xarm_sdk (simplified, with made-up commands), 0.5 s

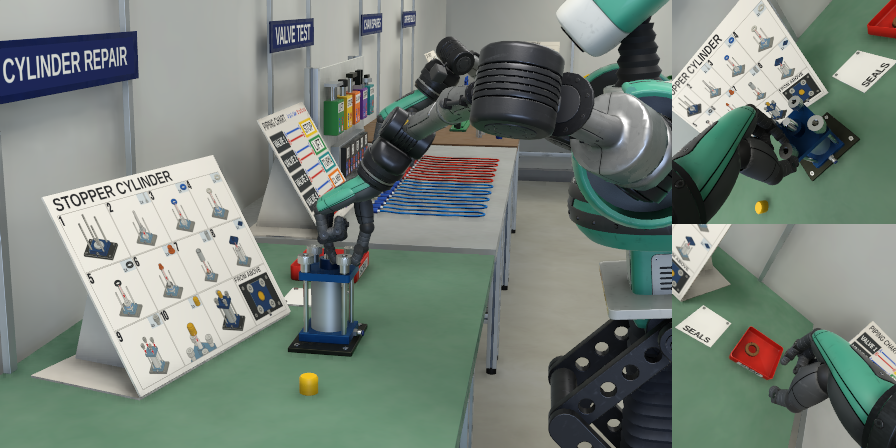R 444 -291 230, 0 0 -100, 100 -1 0, 22, tips 15 22 124, 15 73 126, 7 44 74, -10 40 66, -21 39 59. L 462 129 146, 0 1 -100, -98 21 0, 9, tips 18 -29 124, 15 -63 125, 7 -44 68, -10 -40 60, -21 -40 54. Base. Camera 177 1563 525, 20 -96 -22, -98 -20 0
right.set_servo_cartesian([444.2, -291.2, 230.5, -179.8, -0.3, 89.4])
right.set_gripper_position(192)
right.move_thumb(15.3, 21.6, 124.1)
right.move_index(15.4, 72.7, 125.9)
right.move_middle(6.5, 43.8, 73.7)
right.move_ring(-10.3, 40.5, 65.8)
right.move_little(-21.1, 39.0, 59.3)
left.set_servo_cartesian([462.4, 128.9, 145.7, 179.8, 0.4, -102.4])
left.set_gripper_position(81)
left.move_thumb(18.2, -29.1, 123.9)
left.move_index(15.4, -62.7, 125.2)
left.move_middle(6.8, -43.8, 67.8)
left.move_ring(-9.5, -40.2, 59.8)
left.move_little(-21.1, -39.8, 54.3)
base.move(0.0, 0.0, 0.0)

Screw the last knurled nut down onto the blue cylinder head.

right.set_servo_cartesian([443.8, -291.0, 230.8, -179.8, -0.2, 89.4])
right.move_thumb(15.1, 21.1, 124.1)
right.move_index(15.4, 71.8, 125.9)
right.move_middle(6.5, 44.0, 73.6)
right.move_ring(-10.4, 40.6, 65.0)
right.move_little(-21.1, 39.7, 58.5)
left.set_servo_cartesian([463.0, 130.5, 146.3, 179.9, 0.1, -149.4])
left.set_gripper_position(0)
left.move_thumb(15.0, -45.9, 118.9)
left.move_index(18.2, -45.7, 119.4)
left.move_middle(6.8, -43.9, 63.3)
left.move_ring(-10.0, -41.6, 56.5)
left.move_little(-21.3, -41.3, 51.2)
base.move(0.0, 0.1, 0.0)
